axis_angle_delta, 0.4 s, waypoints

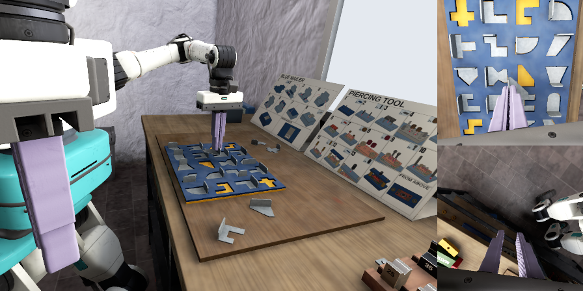R 330 -275 180, 0 0 -100, -82 57 0, 24. L 380 276 75, 1 1 -100, -79 -62 -1, 1. Base. Camera 492 -420 350, -14 92 -36, 98 18 8

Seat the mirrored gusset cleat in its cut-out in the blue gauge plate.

right position: 0.1 -0.1 0.0; rotation: -0.09 0.08 0.99 0.8
left position: -0.5 -2.7 -0.8; rotation: -0.06 0.01 -1.00 7.6; gripper: 0.0
base: 0.0 0.0 0.0
